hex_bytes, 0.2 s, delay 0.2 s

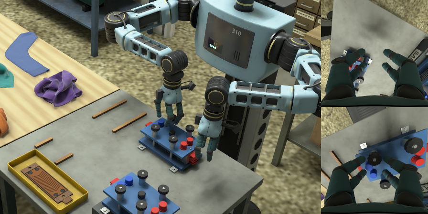R 116 1015 1364, 0 100 0, 46 0 -89, 38, tips 18 -27 131, 19 27 131, -19 27 131, -19 -27 131. L 229 981 1161, 0 100 0, -34 -1 -94, 38, tips 18 27 131, 19 -28 131, -19 -27 131, -19 27 131. Base. Camera 1125, 5 58 81, 100 -9 0

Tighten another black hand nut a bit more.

8047F27FD7FE7F392AB268008468008007B48008007B780780084C8008068148048018036D5A89800800800800800800800800800800800800800800800
